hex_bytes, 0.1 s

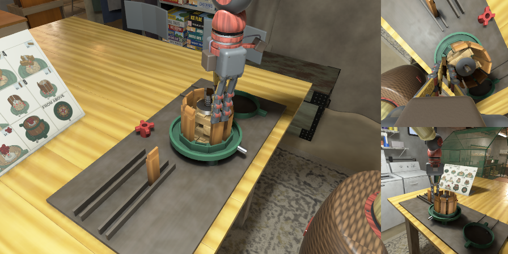R 77 392 541, -1 100 1, -37 -1 93, 9. Camera 558, 1 63 78, 100 -2 0

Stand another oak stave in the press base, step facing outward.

7FA7FC8127F6800801D56
